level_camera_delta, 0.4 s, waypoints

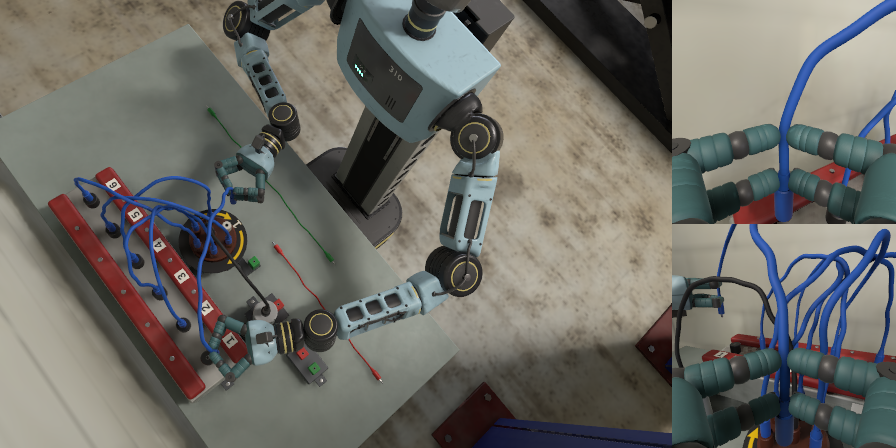R -52 1019 398, -51 3 -86, -86 0 51, 3, tips 18 -9 108, 19 10 109, -19 10 108, -19 -10 108. L -73 993 75, -98 5 -20, -20 0 98, 3, tips 19 9 109, 19 -10 109, -19 -10 108, -19 10 108. Base. Camera 1263, 16 93 32, 98 -17 0

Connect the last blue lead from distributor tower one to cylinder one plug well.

R484548476500528500497t500508494i500487489m500488491r500512491 L483553497499494504497t500493495i500511492m500510493r500490493 B500500500
